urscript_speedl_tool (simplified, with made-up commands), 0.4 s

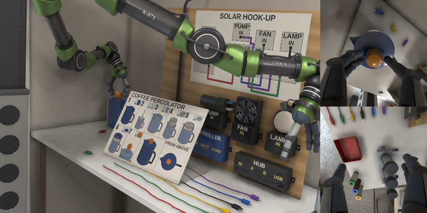R 419 319 990, 0 100 2, 79 -1 62, 126, tips 0 -75 146, 12 74 147, -12 74 147. L -201 375 1959, -1 100 0, 93 1 -36, 46, tips 0 32 145, 12 -31 147, -12 -30 147. Base. Camera 1382, 2 22 98, 100 -7 0

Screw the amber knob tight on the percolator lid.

right: speedl(in_tool([-0.002, -0.002, -0.001, 0.00, 0.00, 0.00]), a=5)
right: rq_move(0)
right: set_thumb([0.000, 0.000, 0.000])
right: set_index([0.000, 0.000, 0.000])
right: set_middle([0.000, 0.000, 0.000])
left: speedl(in_tool([-0.004, -0.002, -0.002, -0.01, 0.00, -1.77]), a=5)
left: rq_move(175)
left: set_thumb([0.000, -0.013, 0.002])
left: set_index([0.000, 0.014, 0.000])
left: set_middle([0.000, 0.015, 0.000])
set_base([0.000, 0.000, 0.000])
